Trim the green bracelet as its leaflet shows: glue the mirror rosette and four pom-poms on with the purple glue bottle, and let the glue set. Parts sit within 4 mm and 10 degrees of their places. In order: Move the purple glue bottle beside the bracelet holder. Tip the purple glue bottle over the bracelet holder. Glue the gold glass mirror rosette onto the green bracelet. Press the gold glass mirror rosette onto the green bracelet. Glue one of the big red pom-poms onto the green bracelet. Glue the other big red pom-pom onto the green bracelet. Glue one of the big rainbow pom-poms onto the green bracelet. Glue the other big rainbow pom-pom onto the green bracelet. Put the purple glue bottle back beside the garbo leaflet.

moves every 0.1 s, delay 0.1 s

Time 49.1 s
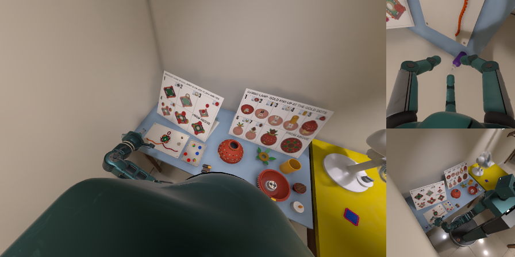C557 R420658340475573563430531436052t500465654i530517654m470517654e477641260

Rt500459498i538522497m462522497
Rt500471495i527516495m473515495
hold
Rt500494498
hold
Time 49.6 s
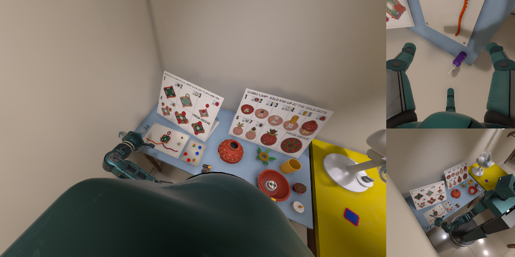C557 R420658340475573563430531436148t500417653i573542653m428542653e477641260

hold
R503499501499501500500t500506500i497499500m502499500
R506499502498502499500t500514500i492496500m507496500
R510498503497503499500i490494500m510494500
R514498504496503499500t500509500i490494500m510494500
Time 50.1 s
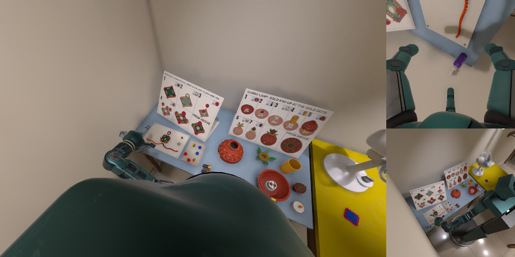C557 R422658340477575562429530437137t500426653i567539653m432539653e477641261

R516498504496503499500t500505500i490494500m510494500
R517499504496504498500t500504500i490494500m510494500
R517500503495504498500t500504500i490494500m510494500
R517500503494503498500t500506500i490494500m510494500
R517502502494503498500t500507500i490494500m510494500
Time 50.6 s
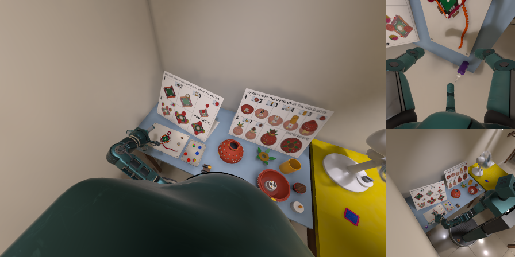C557 R431658342483581556425527439103t500436653i550529653m450529653e478641263

R517502502494503498500t500508500i490494500m510494500
R517503502494503498500t500508500i490494498m510494498
R517504501494503498500t500509500i490494493m510494493
R517504501494502497500t500509500i490494488m510494488
R517504501494502497500t500510499i489494486m511494486
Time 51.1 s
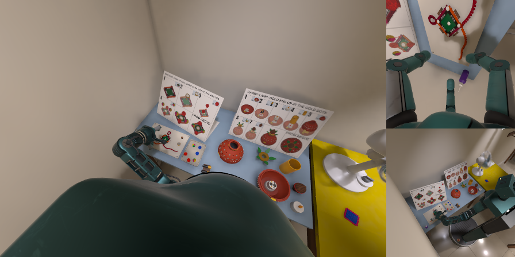C557 R440660342488586549423523440072t500448653i535520648m465520648e479641265

R517503501494502498500t500512493i490494491m510494491
R517503501494503498500t500512489i491495496m509495496
R517503500494503498500t500512486i498499499m502499499
R517503501494502498500t500511490i497498499m504498499
R518502501494502498500t500508495
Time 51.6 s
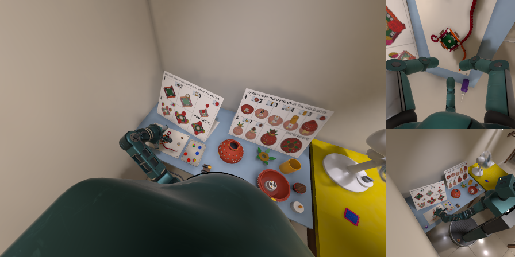C557 R449662343493592539422519441041t500467639i523513637m477513637e481641267

R518501501494502498500t500506499
R518501501494502499500t500497503
R517501501495502499500t500495502i497498499m503498499
R517502502495502499500t500503499i499500500m500500501
R518502501494502498500m499500500
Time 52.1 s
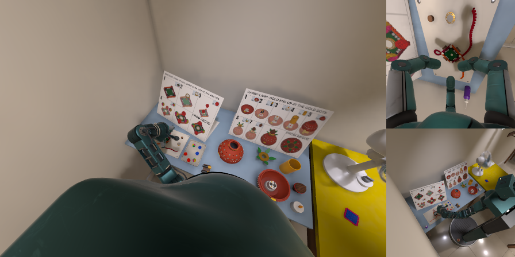C557 R459663343497596529420515442033t500471638i520511636m480511636e483641271

R518504501493501499500
R517505501494500499500
R516506500494500499500
R515507499493500499500
R515509499493500499500
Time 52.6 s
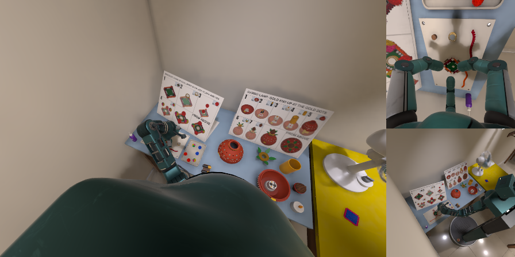C557 R467665343498598518420510441031t500476637i520512636m479512636e486640273

R514510498493499499500
R513511497493499499500
R513512497493499499500
R512512497494499499500
R510511497494499500500
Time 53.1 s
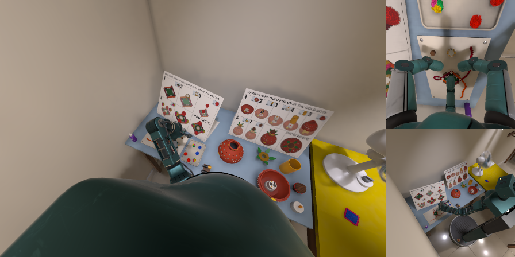C557 R475672341500600504421503439031t500476637i520512636m479512636e489641274

R507508497496499500500
R504505498498499500500
R502502499
hold
hold
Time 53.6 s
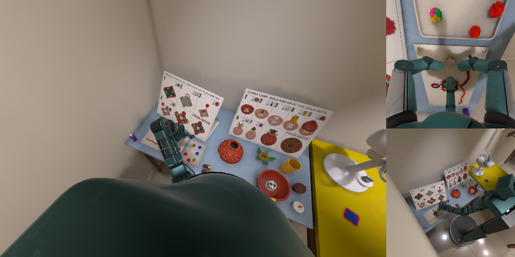C557 R477674340500600500422500438031t500476637i520512636m479512636e490641274

R500500500
R500501500
R500507500499500500500
R500513500
R500519501
R499521501
R500516500
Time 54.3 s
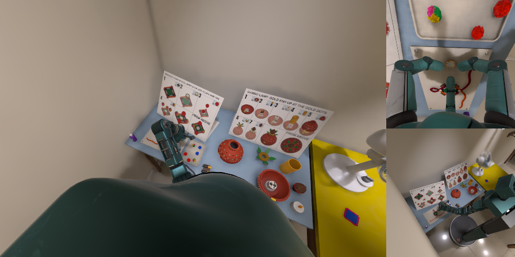C557 R477679340500600499422499438031t500476637i520512636m479512636e491641273

R500509500
hold
R500501500
Rt500502500i498499500m502499500
Rt500507500i496498500m507496500
Rt500509500m504498500
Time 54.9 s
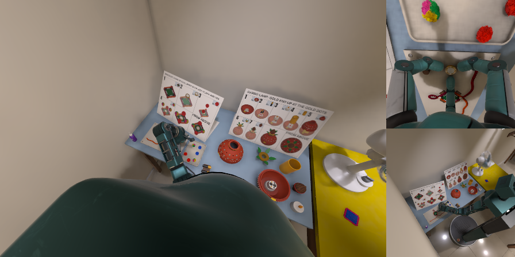C557 R477684340500600499421500438031t500476636i520512636m479512636e491642272

Rt500504500i496498500m504498500
Rt500503500i496498500m504498500
Rt500502500i496498500
Rt500499499i499499499m501499499
Rt500500498i497498497m503499497
hold
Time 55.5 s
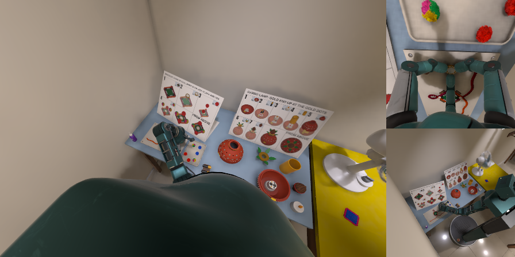C557 R477684340500600499422499438017t500484636i515509636m485509636e491642272

Ri498499499m502499499
Rt500501500
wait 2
R500497500
R499493500500499500500
R496486503501496500500t500502500i497498499m503498499
R491482505501492500500t500502499
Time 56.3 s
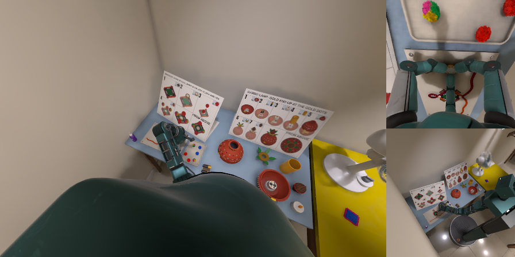C557 R477682340500600499422500438017t500483635i515508636m486508636e491642272

R482482508500486500500
R475485510500480499500
R470491512500475499500
R468497512500473500500
R470501511500475501500
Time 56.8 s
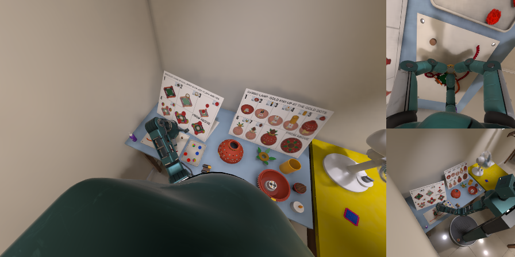C557 R465675345501600500448501415016t500484636i515508636m486508636e486639277

R473503510500478501500
R480503507500484501500
R488502504501490501500
R494501501
R498501500500499500500
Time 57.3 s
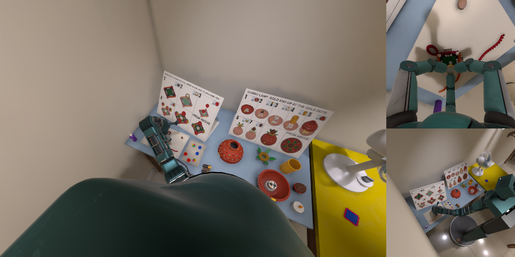C557 R455676349501600500475500403016t500484636i515508636m486508636e483637279

R500500500500500500500
hold
R501501500
R501504500
R501509500
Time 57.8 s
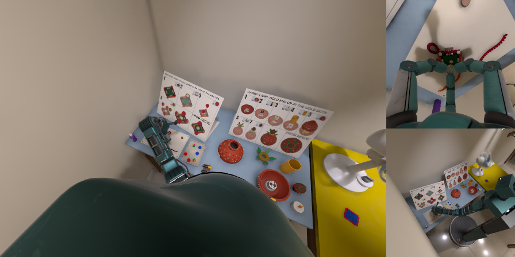C557 R454676349500600500476500403016t500484636i515508636m486508636e483637278

R501514500
R501516500
R501512500
R501506500
R500502500
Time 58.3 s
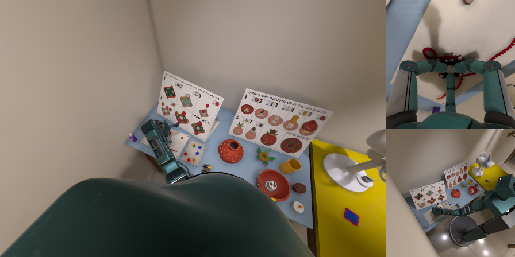C557 R455682349500600500476500403016t500484636i515508636m486508636e484638277

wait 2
Rt500501499i499499499m501499499
Rt500500501i499500500m501500500
Rt500499500i501501500m499501500
Rt500498500i502501500m498501500
Rt500497500i503502500m497502500
Rt500497500i503502500m497502500
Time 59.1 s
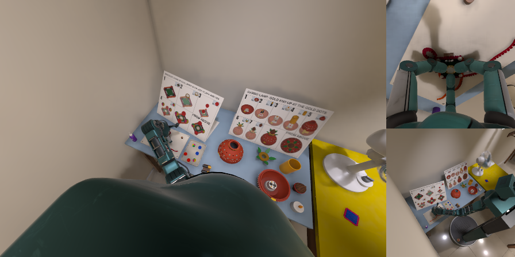C557 R454683349500600500476500403019t500482636i515509636m485509636e484638277

Ri503502501m497502501
hold
R501497499i502501501m498501501
R501491499m498501501
R507483495500501499500
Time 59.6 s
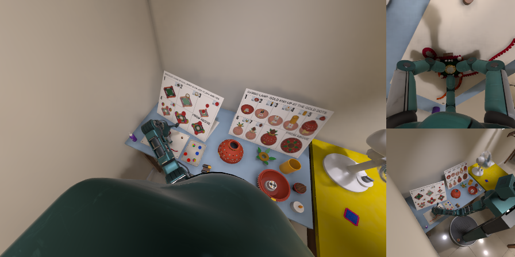C557 R455682349501600500476500403025t500480636i519511637m482510636e484638277

R517476489500504499500t500499500i499500500
R522478485500505498500
R519484486500505499500
R513491491499503499500
R506496497
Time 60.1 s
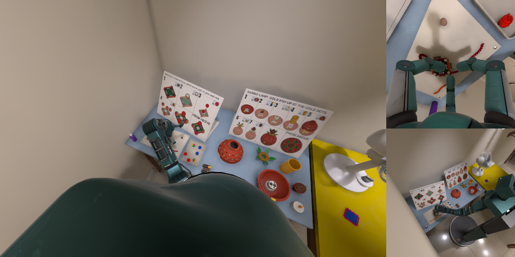C557 R463672343502600501469501405026t500479636i518511637m481511637e487640274

hold
hold
Rt500497503i502501502m498501502
Rt500485511i514508511m487507511
Rt500463518i533519518m467519518
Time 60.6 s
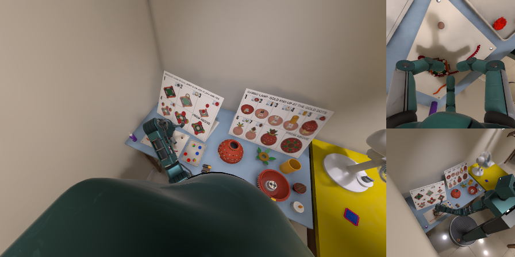C557 R464672343503600500469500405029t500477638i519511638m480512638e487640274

R500500500t500452514i547527513m454527513
Rt500459505i540523504m460523504
Rt500473498i524514498
hold
hold
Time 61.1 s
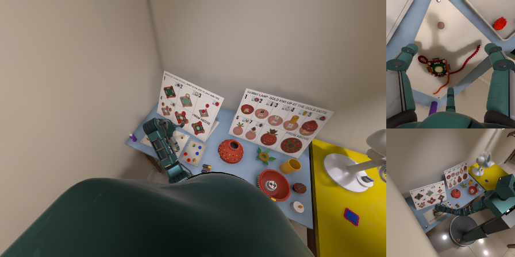C557 R464672343503600500469500405148t500418653i572542653m428542653e487640274

hold
Rt500499500
Rt500510500i495497500m504498500
R501499499501501500500t500513500i490494500m509495500
R503498497501502500500i491495499m509495499
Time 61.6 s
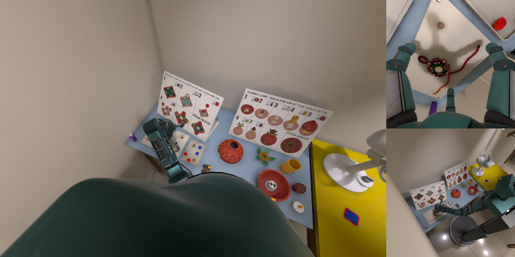C557 R464672343503600500469501405143t500422653i570540653m430540653e487640274

R504498496500502500500t500507500i492495499m508495499
R505498495500503500500t500505500i491495499m509495499
R506497495500503500500t500505500i490494500m510494500
R506497495500503500500t500505500i489494500m510494500
R506498495500503499500t500506500i489494500m511494500
